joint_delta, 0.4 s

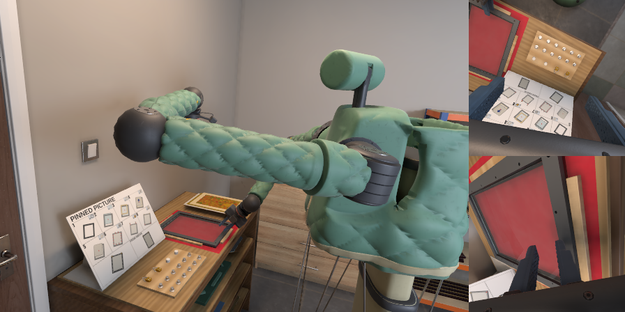R joints 41 74 -90 132 0 -66 8, 527 -376 65, 64 -12 -75, -74 15 -66, 24. L joints 99 21 -85 110 -79 95 -91, 633 -97 511, 0 0 -100, 0 100 0, 110. Torso joints 857. Base. Camera 317 983 794, 13 -96 -25, -99 -15 6

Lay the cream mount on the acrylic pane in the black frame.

R498507501516499492501500 L500500500499500500499500 B500500500
